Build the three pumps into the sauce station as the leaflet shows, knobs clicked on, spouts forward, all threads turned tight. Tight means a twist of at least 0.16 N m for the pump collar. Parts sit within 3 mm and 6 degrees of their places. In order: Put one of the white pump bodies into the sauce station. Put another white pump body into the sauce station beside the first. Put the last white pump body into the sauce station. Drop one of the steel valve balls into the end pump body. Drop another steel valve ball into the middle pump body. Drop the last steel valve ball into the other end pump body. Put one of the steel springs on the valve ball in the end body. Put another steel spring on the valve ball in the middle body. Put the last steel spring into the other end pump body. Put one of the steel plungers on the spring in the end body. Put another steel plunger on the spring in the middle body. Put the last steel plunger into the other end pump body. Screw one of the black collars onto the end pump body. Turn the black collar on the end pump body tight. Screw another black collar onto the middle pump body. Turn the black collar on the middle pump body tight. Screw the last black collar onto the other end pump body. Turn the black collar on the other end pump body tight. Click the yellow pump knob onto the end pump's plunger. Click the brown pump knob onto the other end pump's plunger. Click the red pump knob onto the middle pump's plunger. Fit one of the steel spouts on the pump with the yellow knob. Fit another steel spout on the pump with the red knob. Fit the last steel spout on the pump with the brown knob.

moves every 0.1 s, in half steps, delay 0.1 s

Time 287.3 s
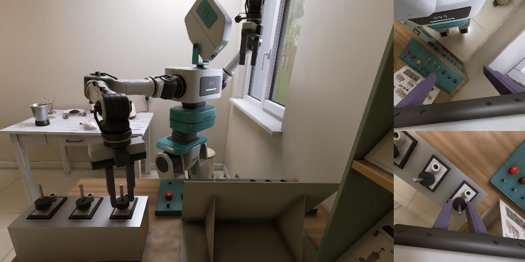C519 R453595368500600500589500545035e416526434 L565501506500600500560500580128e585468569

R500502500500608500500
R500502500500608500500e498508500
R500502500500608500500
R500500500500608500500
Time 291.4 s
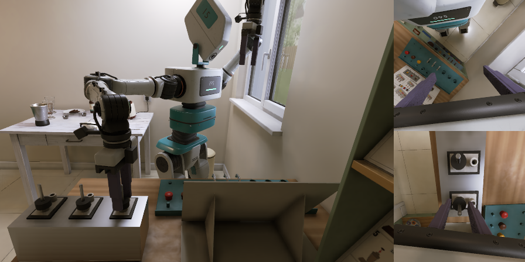C519 R453596368500600500503500600045e416526433 L565501505500600500560500580128e585468569

R500500500500392500500
R500500500500392500500
R500500502500392500500
R500500500500392500500
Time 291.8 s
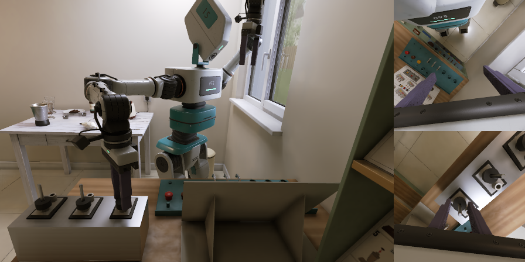C519 R453596368500600500429500571045e416527433 L565501505500600500560500580128e585468569

R500500500500400500500
R500500500500438500500
R500500500500478500500
hold
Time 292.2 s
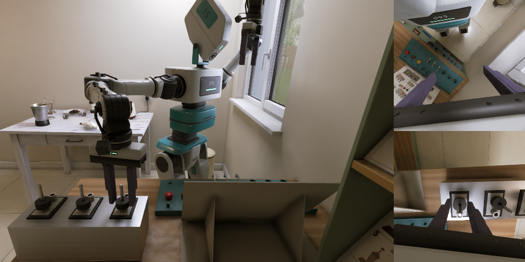C519 R453596368500600500401500511045e416527433 L565501505500600500560500580128e585468569

R500500500500500500460
R500500500500500500460
R500500500500500500460
hold
R500500500500502500490
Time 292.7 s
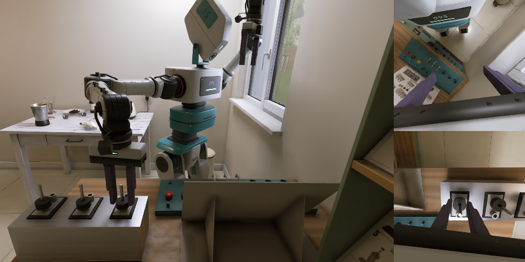C519 R453596368500600500400500509035e416527433 L565501505500600500560500580128e585468569

R500500500500502500490
R500500500500508500490
R500500500500544500500
R500500500500586500500
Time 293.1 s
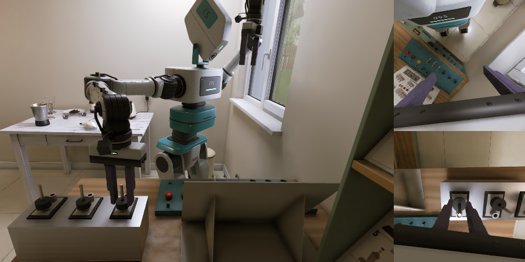C519 R453596368500600500401500512034e416527433 L565501505500600500560500580128e585468569

R500500500500606500500
R500500498500608500500
R500500498500608500500
R500500500500610500500e498506500
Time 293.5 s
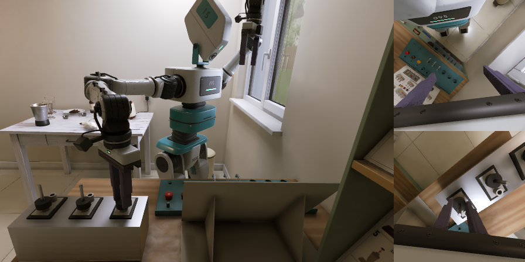C519 R453596368500600500433500575034e416526433 L565501505500600500560500580128e585468569

R500500500498610500500
R500500500500610500500
R500500500500610500500
R500500500500608500500
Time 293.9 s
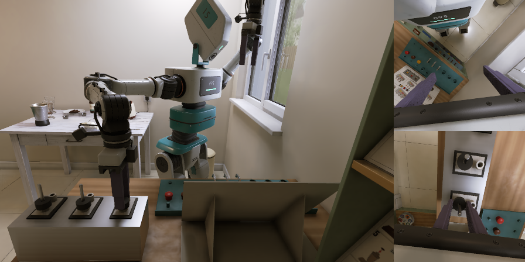C519 R453596368500600500510500600034e415527434 L565501506500600500560500580128e585468569

R500500500500608500500
R500500500500610500500
R500500500500610500500
R500500500500608500500
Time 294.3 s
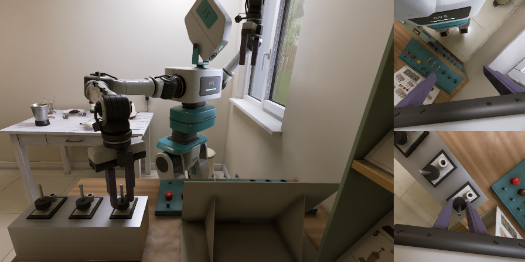C519 R453596368500600499580500561034e416526434 L565501505500600500560500580128e585468569

R500500500500608498500
R500500500500608498500e498506500
R500500500500596500500
R500500500500580500500
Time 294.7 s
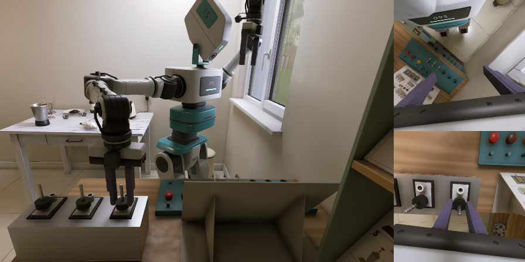C519 R453596368500600500599500484034e415526434 L565501505500600500560500580128e585468569

R500500500500564500500
R500500500500546500500
R500500500500526500500
hold
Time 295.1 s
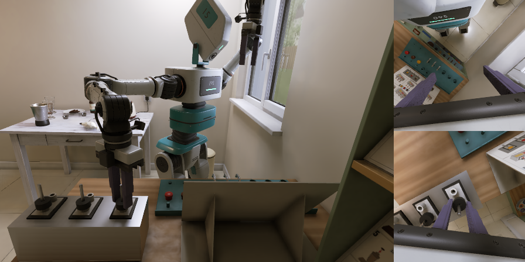C519 R453596368499600500582500442035e416527433 L565501506500600500560500580128e585468569

hold
R500500500500506500519
hold
hold
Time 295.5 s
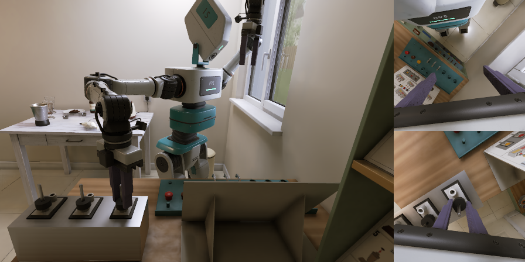C519 R453596368499600500579500439035e416527433 L565501505500600500560500580128e585468569

hold
hold
hold
R500482500
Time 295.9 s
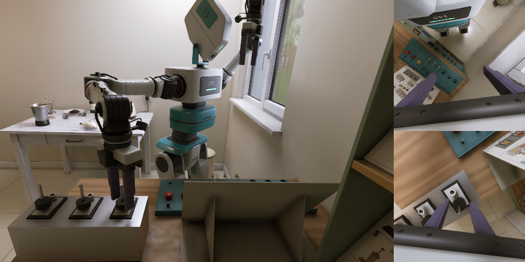C519 R453596368499600500578500438054e416527433 L565501505500600500560500580128e585468569

R500462500
R500436500
R503420503500498500497
R519428517500490500500
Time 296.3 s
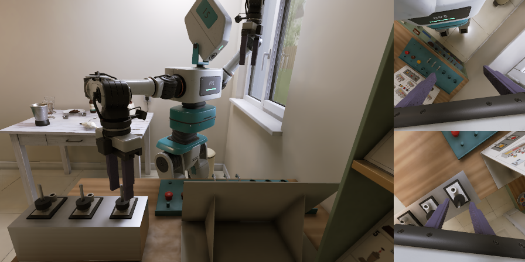C519 R453586368500600500578500438054e416526433 L565501505500600500560500580128e585468569

R537452534500482500500
R554494550500474500500
R564530559502470500500
R565550561502468500500
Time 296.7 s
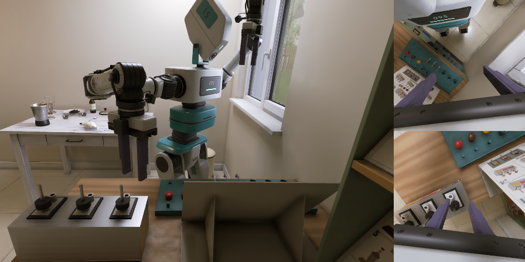C519 R462579377499600499587500450051e415526434 L565501506500600500560500580128e585468569

R565556561502468499500
R565558563502470499500
R567556564502470499500
R567556562500468498500
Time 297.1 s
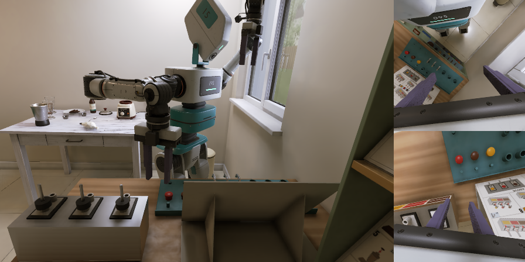C519 R476591390499600499596501472051e415526434 L565501506500600500560500580128e585468569

R566556559500468498500
R566556559502470499500
R563556561502470500500
R565556561500468500500
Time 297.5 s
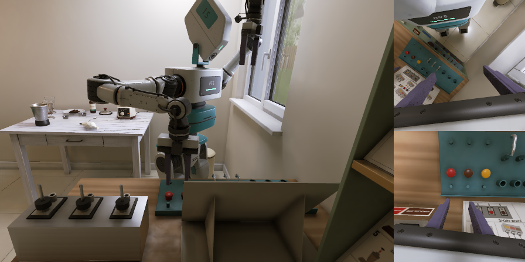C519 R491604403499600500600501495051e420528430 L565501506500600500560500580128e585468569

R565554561500468498500
R564554559500470498500
R558550556500472498500
R548542547500476498500e549522477
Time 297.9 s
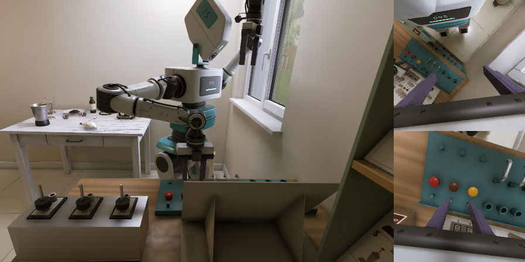C519 R505616417500600500598500519051e430534423 L565501506500600500560500580128e585468569

R537532536500482500500
R526518521500488500500
R515512514
R507506506500498498500
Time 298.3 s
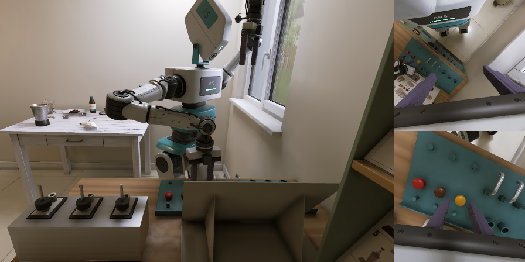C519 R512622423499600500595501531051e438538419 L565501506500600500560500580128e585468569

hold
hold
hold
R498512500
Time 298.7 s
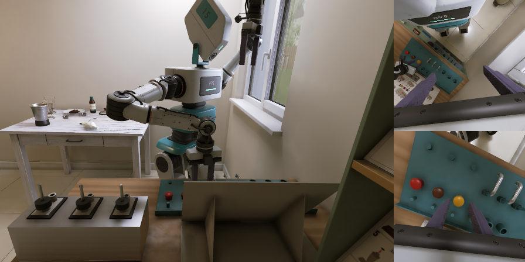C519 R512622424500600500595500531051e439539419 L565501506500600500560500580128e585468569

R497522497
R499530498
R500532500
R500524500
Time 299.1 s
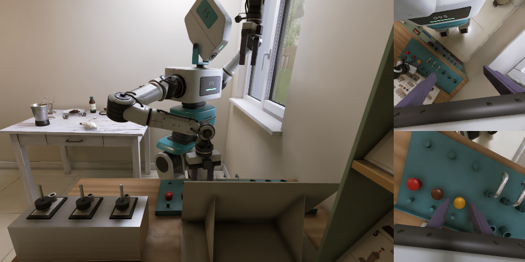C519 R512627424500600500595500531051e439540419 L565501505500600500560500580128e585468569

R500514500
R500506500
hold
hold
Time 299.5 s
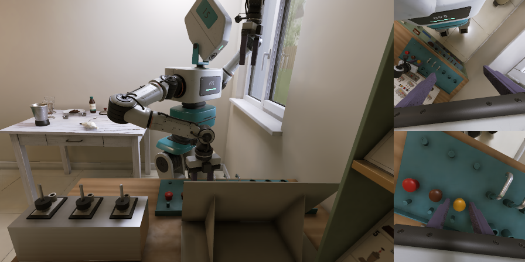C519 R512630424500600500595500531051e440541419 L565501505500600500560500580128e585468569

R500500500500500500460
R500500500500500500460
R500500500500500500460
hold
R500500500500500500466
hold
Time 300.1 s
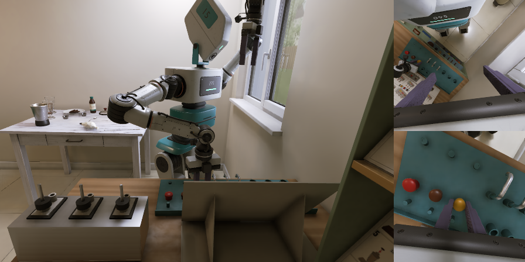C519 R512630424500600500595500531030e440541419 L565501505500600500560500580128e585468569

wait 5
R500482500
R495462497
R473448485500502500500
R449444473500504500500
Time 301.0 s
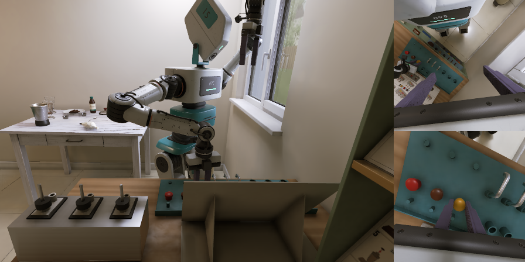C519 R512626423500600500595500531030e439540419 L565501505500600500560500580128e585468569

R429448462500506500500
R416452455501506502500
R412454454501506502500
R412456454500506500500
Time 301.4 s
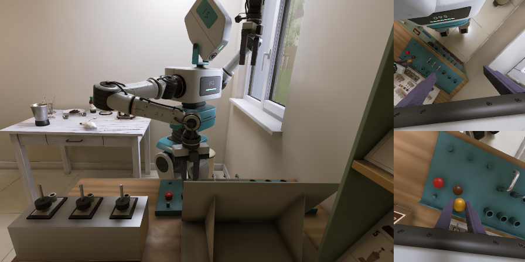C519 R497615415500600500596500528030e424531426 L565501505500600500560500580128e585468569

R412456454500508500500
R413456452500508502500e453480548
R413454452500506502500
R412456454500506502500
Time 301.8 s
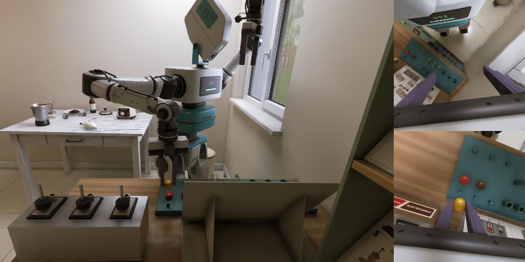C519 R478605405501600500597499522030e411524438 L565501506500600500560500580128e585468569

R412456454500508502500
R413456452500508502500
R413456452500508500500
R412456454500508500500
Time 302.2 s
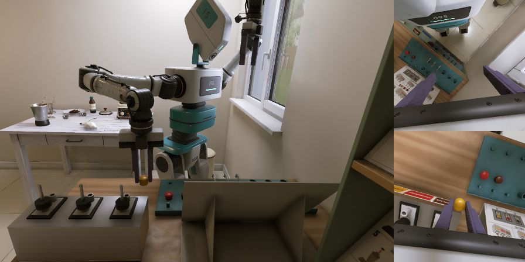C519 R459595395500600500598500517030e405521447 L565501506500600500560500580128e585468569

R412454454500506502500e493500511
R413454452500506502500e497502505
R413456452500508502500e500502500
R412458454500508502500
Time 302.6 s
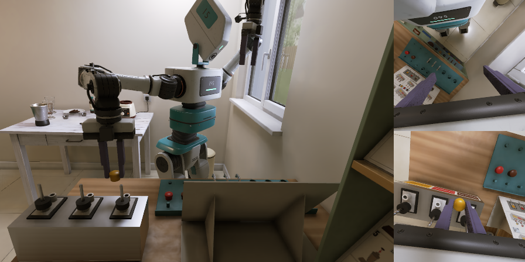C519 R440585385501600500599499512030e403520450 L565501506500600500560500580128e585468569

R411460451500506502500
R410466449500506502500
R410474449497508503500
R412480449497508503500
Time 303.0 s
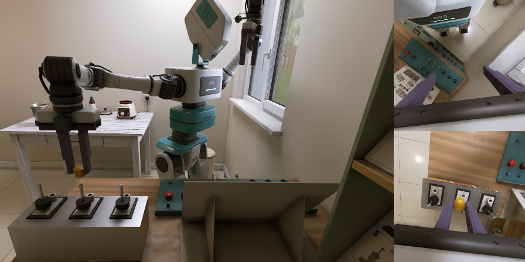C519 R420576374501600501600498507030e405520446 L565501506500600500560500580128e585468569

R424486457499506504500
R440490467499504504500
R459494475499504504500
R475498486
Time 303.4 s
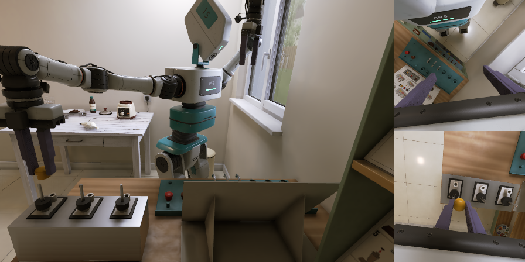C519 R404572365501600500600499502030e412521438 L565501505500600500560500580128e585468569

R489500493
hold
hold
hold
